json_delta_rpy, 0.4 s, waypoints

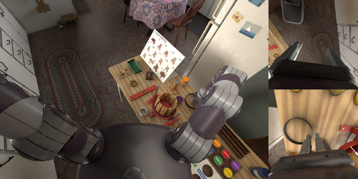R 384 -469 102, -1 0 -100, -73 68 0, 18. L 211 436 372, 0 0 -100, 1 100 0, 94. Base. Camera 9 -1 965, 50 0 -87, -1 -100 0

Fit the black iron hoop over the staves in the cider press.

{"right": {"position": {"x": 0.1, "y": -1.5, "z": -52.9}, "rotation": {"roll": -0.2, "pitch": -0.1, "yaw": 2.0}}, "left": {"position": {"x": 0.1, "y": -0.3, "z": 0.1}}, "base": {"forward": -0.2, "left": -0.1, "turn_left": 0.0}}
